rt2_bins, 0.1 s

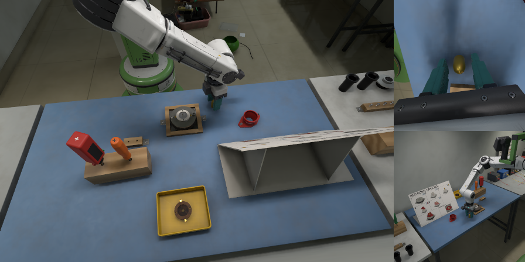R 619 357 24, 0 0 -100, 96 27 0, 42. Base. Camera 1116 232 638, -52 6 -85, 12 99 -1

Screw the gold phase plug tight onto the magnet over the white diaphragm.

0 128 128 128 128 128 129 248 128 128 128
